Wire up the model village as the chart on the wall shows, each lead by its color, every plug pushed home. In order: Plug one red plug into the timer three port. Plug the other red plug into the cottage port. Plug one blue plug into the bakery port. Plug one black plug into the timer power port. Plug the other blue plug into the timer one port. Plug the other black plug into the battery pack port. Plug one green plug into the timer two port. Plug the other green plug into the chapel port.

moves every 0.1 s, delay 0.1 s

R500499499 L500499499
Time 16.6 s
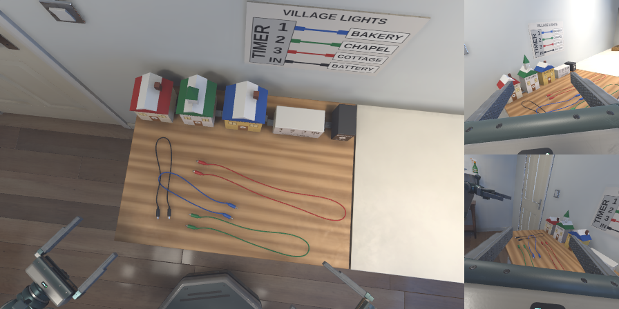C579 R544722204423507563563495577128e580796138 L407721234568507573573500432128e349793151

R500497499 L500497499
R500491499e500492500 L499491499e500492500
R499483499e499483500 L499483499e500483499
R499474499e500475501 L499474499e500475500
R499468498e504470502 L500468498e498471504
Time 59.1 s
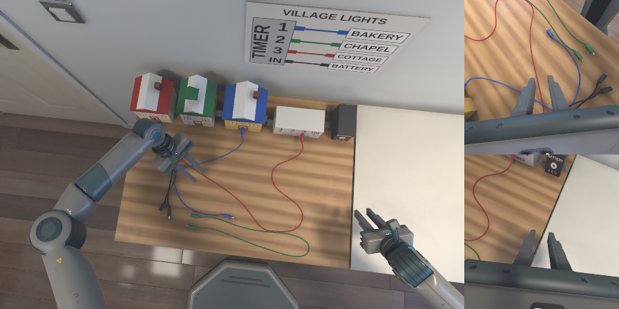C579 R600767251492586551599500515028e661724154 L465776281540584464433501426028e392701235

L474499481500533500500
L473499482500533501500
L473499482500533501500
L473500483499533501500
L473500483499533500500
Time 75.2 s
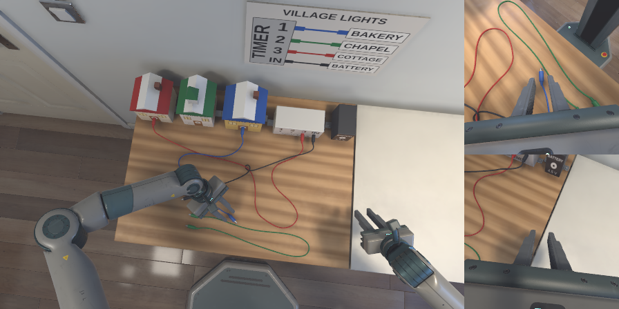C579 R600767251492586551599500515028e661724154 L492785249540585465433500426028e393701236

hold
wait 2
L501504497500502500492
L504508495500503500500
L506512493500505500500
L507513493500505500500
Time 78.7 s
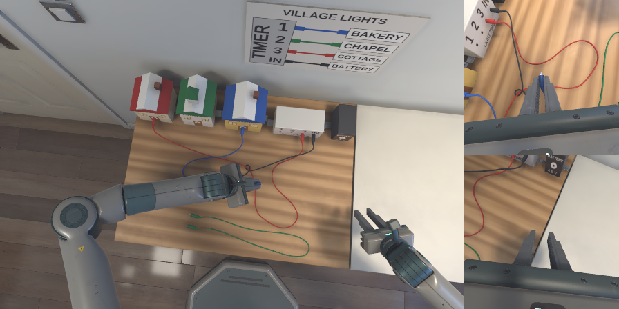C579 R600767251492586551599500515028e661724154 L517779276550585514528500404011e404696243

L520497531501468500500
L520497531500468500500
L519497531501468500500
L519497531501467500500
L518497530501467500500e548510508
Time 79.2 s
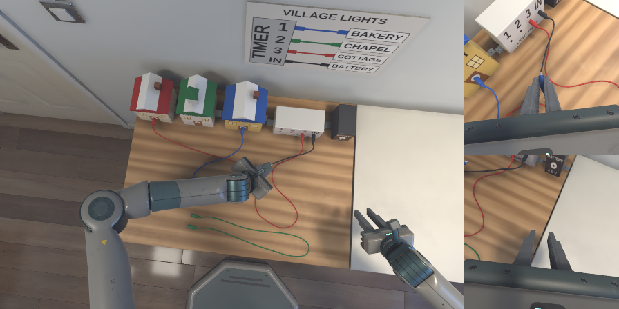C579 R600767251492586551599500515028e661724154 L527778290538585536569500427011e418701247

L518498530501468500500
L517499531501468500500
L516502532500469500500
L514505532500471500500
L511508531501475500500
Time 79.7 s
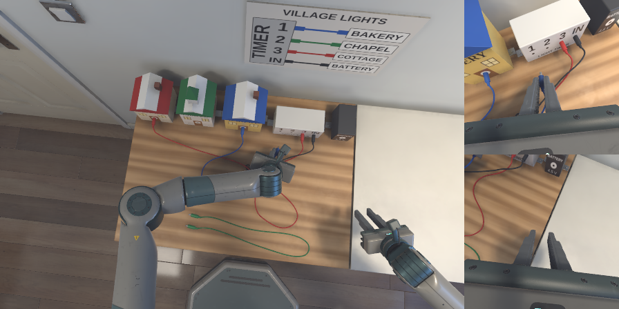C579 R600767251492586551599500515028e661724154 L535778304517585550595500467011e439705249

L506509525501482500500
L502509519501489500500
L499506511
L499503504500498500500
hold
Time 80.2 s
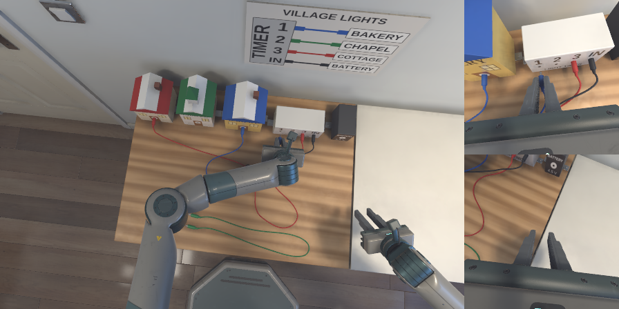C579 R600767251492586551599500515028e661724154 L537782314506585553599500488011e454709249

hold
hold
L499499502
L499498506
L500498507
L500498507
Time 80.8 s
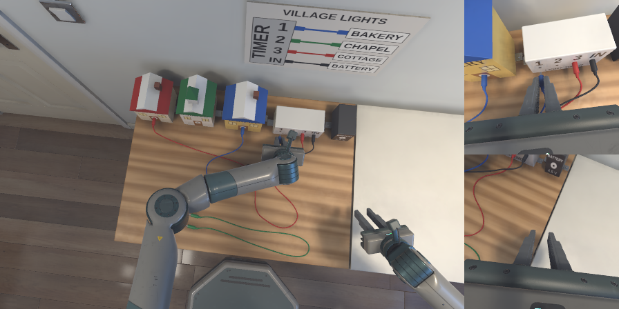C579 R600767251492586551599500515028e661724154 L537782315506585552599500489011e456709248

L500499506
L500498507
L499498508501500500500
L498498510502500500500
L498498512
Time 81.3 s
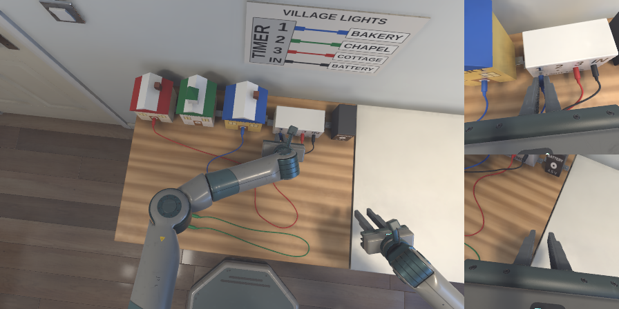C579 R600767250492586551599500515028e661724154 L538782318506585552599500489011e457708248

L497498513503499500500
L497498513
L497498509
hold
hold
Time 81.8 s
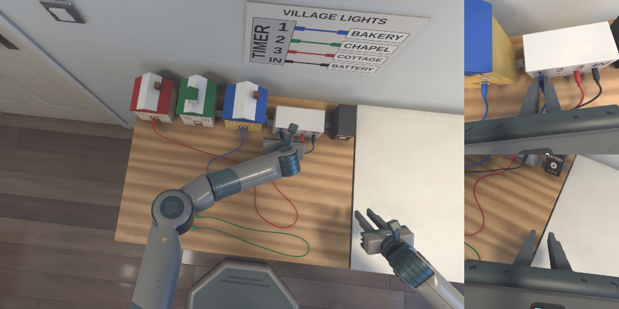C579 R600767250492586551599500515028e661724154 L538782319506585552599500489011e459708248

L498498502502500500500
L498498497501500500500
L498498496
hold
hold
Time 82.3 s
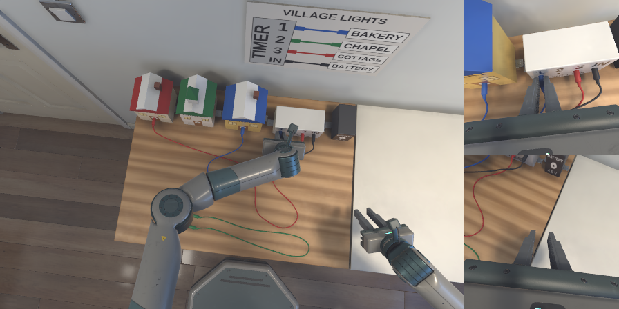C579 R600768251492586551599500515028e661724154 L538782319506585553599500489011e458708248

hold
L499498498500500500511
L499498500
hold
hold
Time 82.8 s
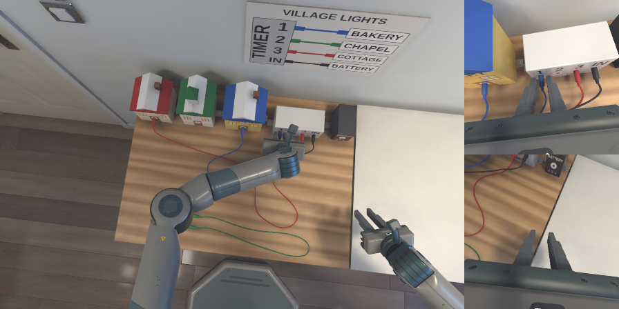C579 R600767250492586551599500515028e661724154 L538782319506585553599500489022e458708248

hold
hold
hold
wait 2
R488500501500496500500 L497493493500500500506
R474500503500492500500 L493486487
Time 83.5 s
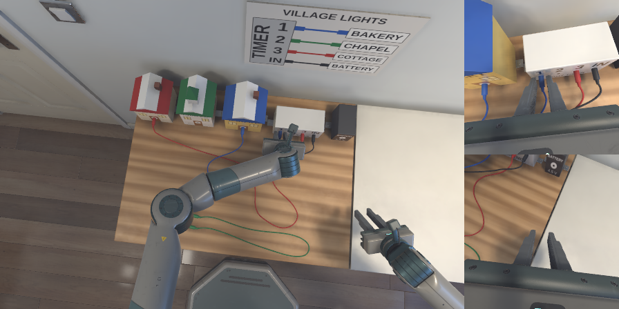C579 R600767251492586551599500515028e661724154 L538782319506585553599500489022e458708248

R457501505500486500500 L482481480500501500500e473488505
R444502506500482500500 L468481476500502500500
R436503507500479500500 L454485474499503500500
R433503507500478500500 L445488474499503500500
R432503508500477500500 L441491474499503500500
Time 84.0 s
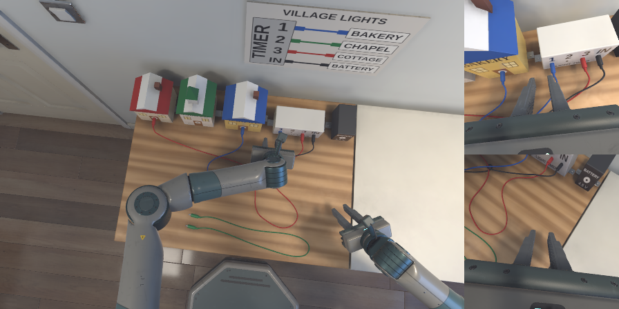C579 R579769253480586547592501538028e655731164 L526775310507585553599501486028e444704250

R432503507500477500500 L440493475499504500500
R432503507500477500500 L439494476499504500500e436493488
R432503507500477500500 L438495476499504500500e436493484
R432503507500478500500 L438496476499504500500e437490481
R432503506500478500500 L438496476499504500500
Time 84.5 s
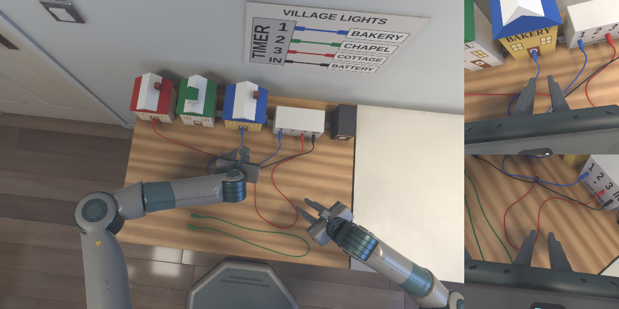C579 R550771257465586537574500568028e640739183 L501773300510585552598500480028e415702246

R433503506500478500500 L438496477499504500500
R434503506501477500500 L438495477499503500500
R434503506501477500500 L439495477499504501500
R434503506501477500500 L440495477499504501500e445489464
R434502506500478501500 L440495476499504501500e447487461
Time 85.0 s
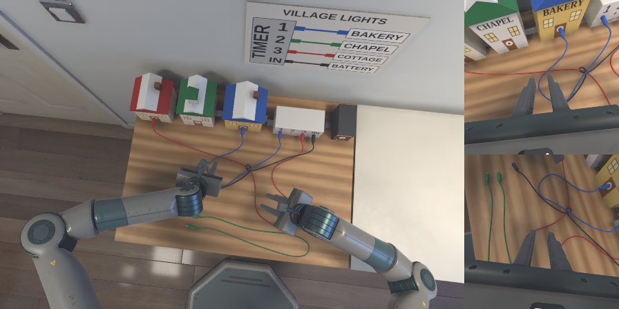C579 R520773260455586524546500589028e621742200 L474771290513585551597500475028e387698233

R435502506500478501500 L440495476499504500500e447486456
R436503505500478500500 L440494476e449488452
R436503505501477500500 L440494477500503500500e452487449
R436502505501477500500 L441495477500504500500
R437503505500478501500 L441495477500504500500
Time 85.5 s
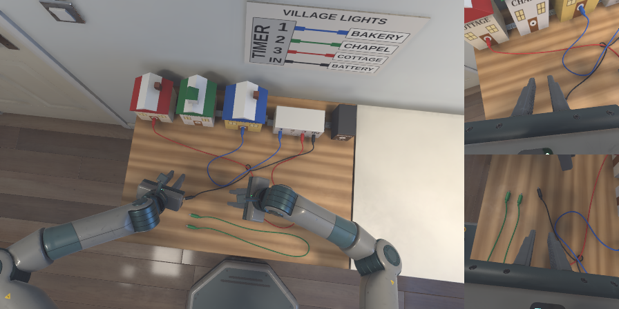C579 R491775263450586506513500599028e598740215 L447769280516585550595500470028e364693213

R440502505500479501500 L444495478499504500500
R445502505501481500500 L449495479499503500500
R456501504501484500500 L459495483500503500500
R468501503501489500500 L470496487
R482500501501494501500 L483497492500501501500
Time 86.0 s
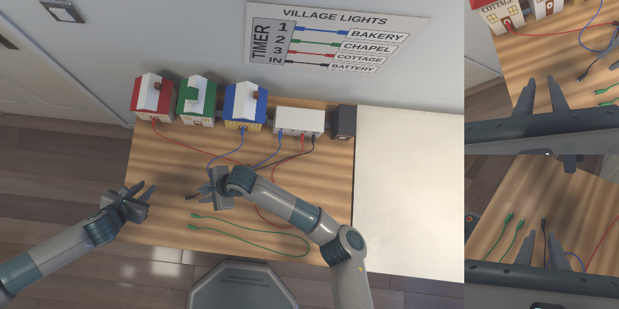C579 R467776265450586491484501599028e573734225 L424767271519585548593500464028e349688189

hold
hold
R501499499500500500500
L500499499
hold
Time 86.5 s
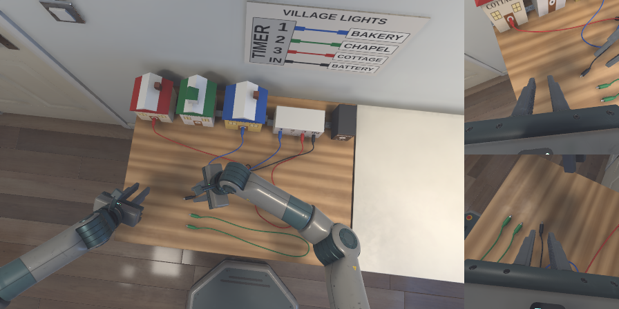C579 R464776265450586490480500598028e568733226 L422767270518586548593500464028e347687184

R500500499500500500497
R498505498500500500497
R495512498500499500500
R491520497
R488525497501499500500
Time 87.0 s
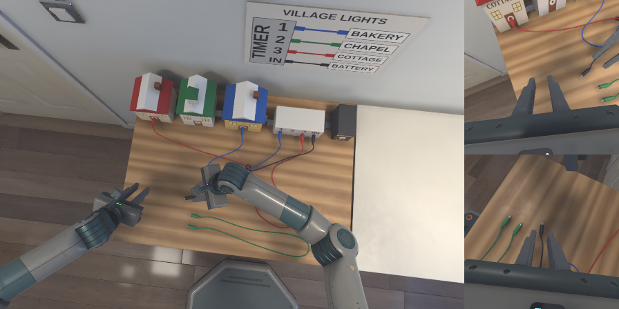C579 R462779265450586489479500598025e567733226 L421767270518586548593500464028e347687184

R487526496
R488523496
R491518496
R494512498
R496506498
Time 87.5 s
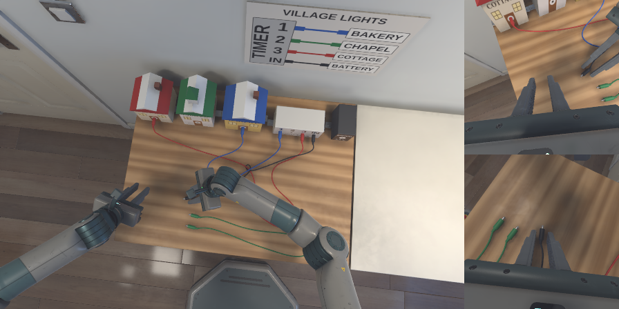C579 R457789264450586489479500598025e562737223 L421767270518586548593500464028e347687184

hold
R500499499500500500500 L501499499
hold
R501499499500500500475
R501499499
hold
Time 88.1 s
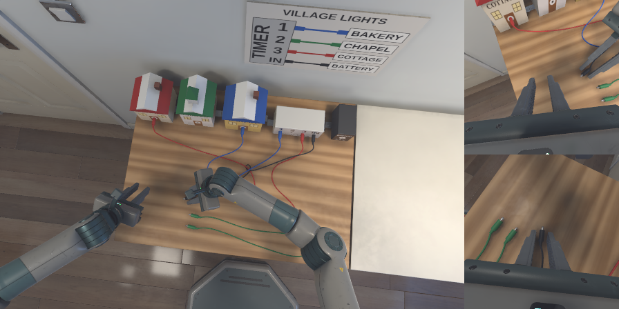C579 R456791264450586489479500598023e560738223 L421767270518586548593500464028e347687184

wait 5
R502499499
hold
R502499499
hold
hold
R501491499500502500500
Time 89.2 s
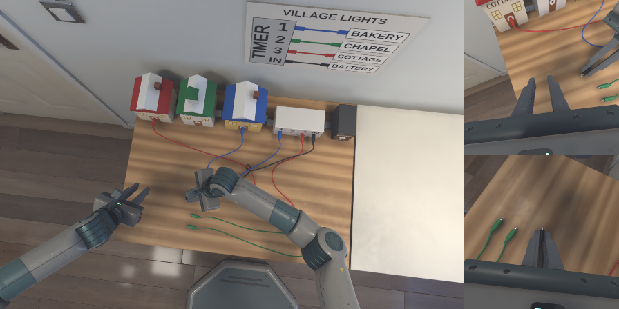C579 R457791264450586489479500598011e561738223 L421767270518586548593500464028e347687184

R504482500500505500500
R515474504500511500500e516499501
R529473508500516500500
R546478513500521500500
R557484516500524501500
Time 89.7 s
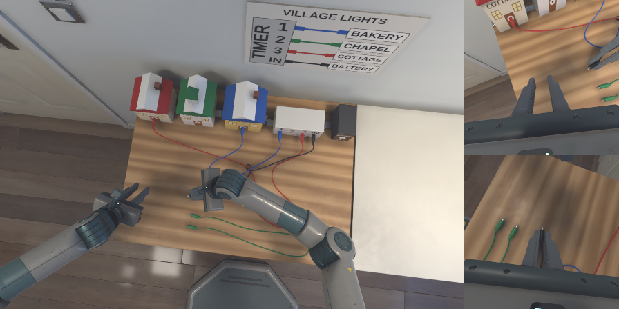C579 R463783266450586497493500600011e566737223 L421767270518586548593500464028e347687184

R565490517500526501500
R567494518500526500500
R568496518500525500500
R568497518500525500500
R569498518500525500500e543507479
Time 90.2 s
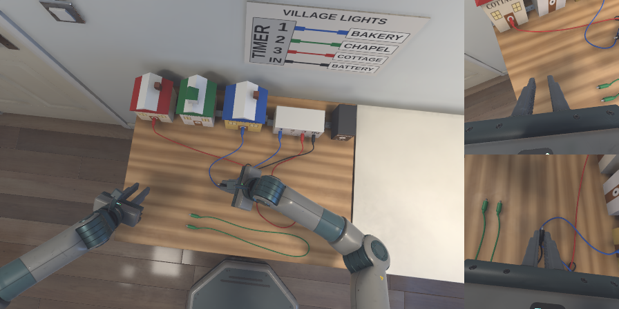C579 R494779275452586518535500594011e595741216 L421767270518586548593500464028e347687184

R569498518500525500500
R570498518500525500500
R570498518500526500500
R570498518500526499500
R570498517500526499500
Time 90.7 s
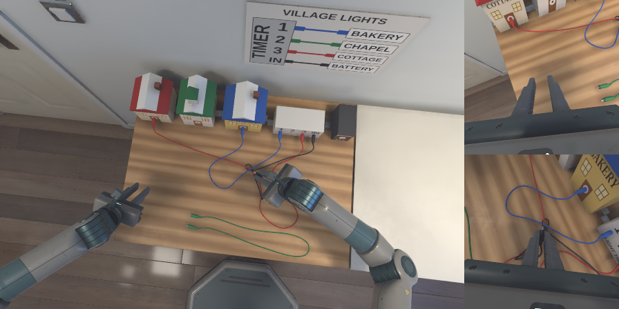C579 R521779283461586533565500576011e609742209 L421767270518586548593500464028e347687184

R571497517500525500500
R571497517500525500500
R571497517500525500500
R570497516500526500500
R571498516500526499500
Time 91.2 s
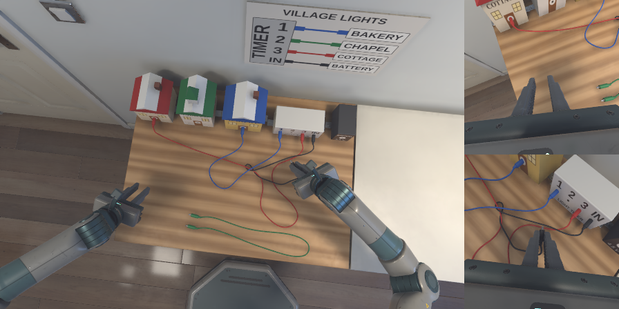C579 R552778291476586545589501546011e622741200 L421767270518586548593500464028e347687184

R571498516500526499500
R571500518500526499500
R569501520501526499500
R560505522501524500500
R548507523500521500500
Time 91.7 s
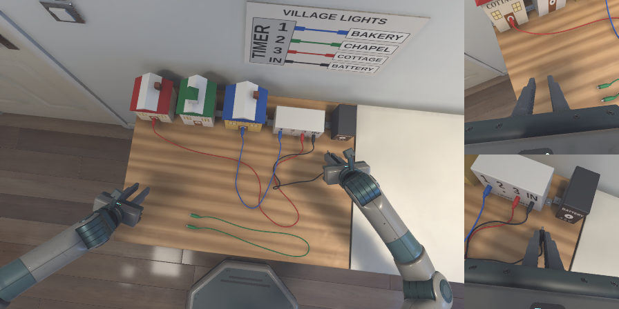C579 R582778300495586550600500508011e629739196 L421767270518586548593500464028e347687184

R531509522500516499500
R516509518500511499500
R505506511
hold
hold
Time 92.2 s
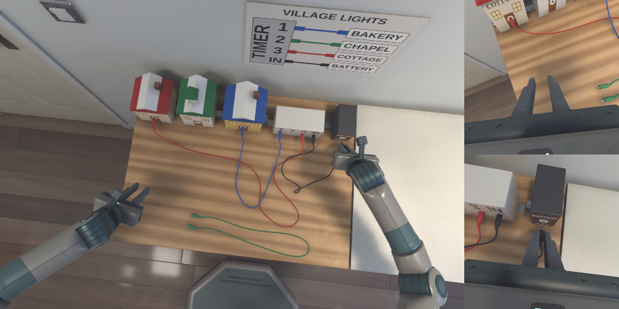C579 R593782308506587550599500489011e626739199 L421767270518586548593500464028e347687184

R500499499501500500500
hold
hold
R501500502
R502500505
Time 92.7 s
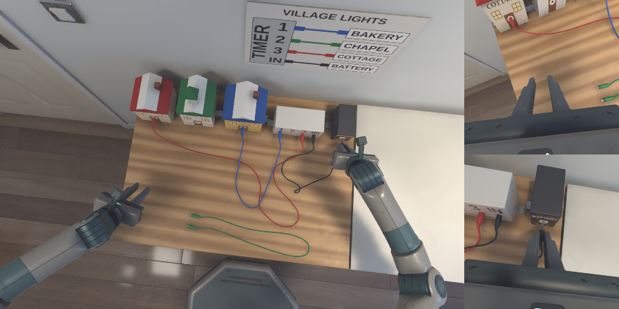C579 R592782308506586551599500489011e626739199 L421767270518586548593500464028e347687184

R502499507
R501499507
R501499506
R501499506
R501498508501500500500
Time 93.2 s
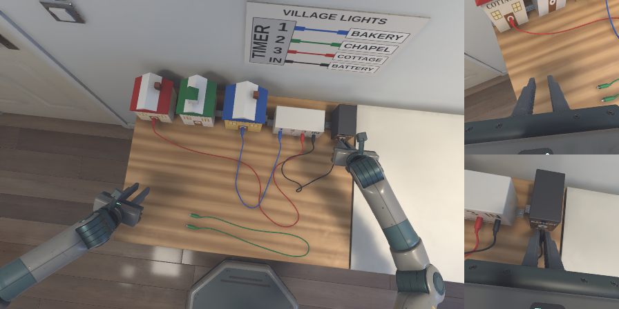C579 R593782311506586550599500489011e625738201 L421767270518586548593500464028e347687184

R501498510502500500500
R501497512503500500500
R501497512504500500500
R501497511
hold
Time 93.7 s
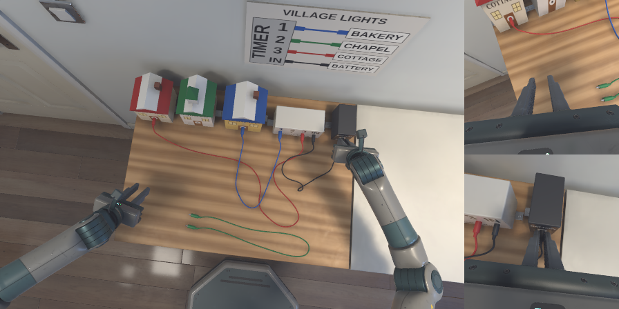C579 R593782313506586550599500489011e623738202 L421767270518586548593500464028e347687184

hold
hold
R501498502502500500500
R501499497501500500500
R501499496
hold
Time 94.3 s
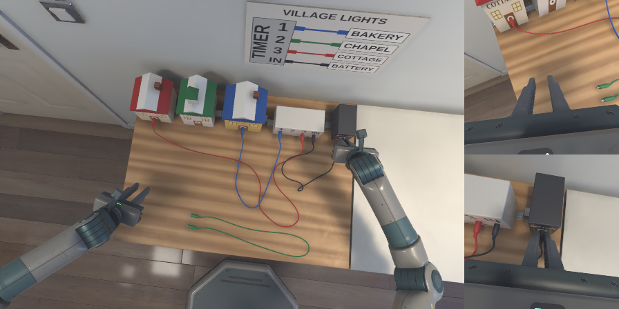C579 R593782313506586550599500489011e623738202 L421767270518586548593500464028e347687184

hold
hold
R500499499499500501511
R500499500
hold
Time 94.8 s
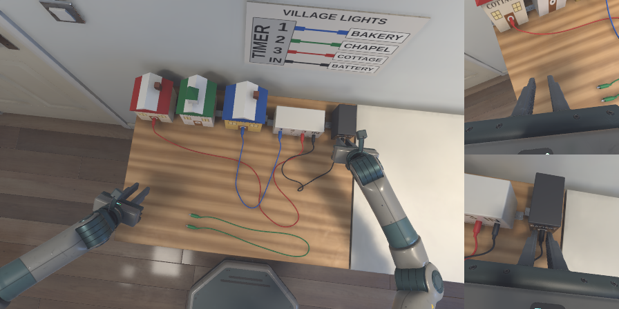C579 R593782313506586551599500489022e624738202 L421767270518586548593500464028e347687184

R501499500500500500500
hold
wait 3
R499492493500500500506
R495486486500498500500
R482482478500494500500
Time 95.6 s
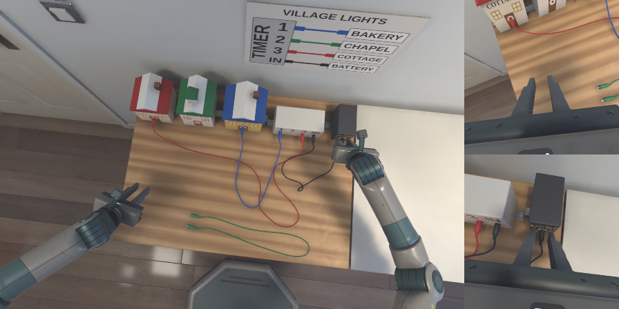C579 R593781312506586550599500489028e624738202 L421767270518586548593500464028e347687184

R467484471500489500500
R452488468500485500500
R444493466500482500500
R438497467500479500500
R437499467500478500500
